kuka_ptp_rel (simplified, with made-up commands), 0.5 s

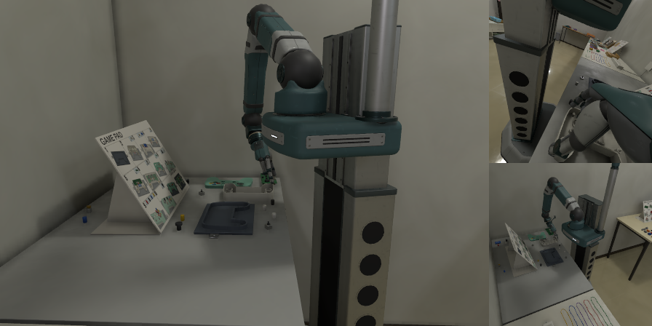R joints 84 53 114 55 -147, 57 -270 849, -34 12 -93, 34 94 0, 55, tips 15 -1 124, 15 94 125, 6 44 74. Torso joints 717. Base. Camera 369 874 1178, -18 -96 -23, -98 18 -1

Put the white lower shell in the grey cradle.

GRIP(54.9)
SET_base({forward 23.9, left 0.4, turn_left 1.90})
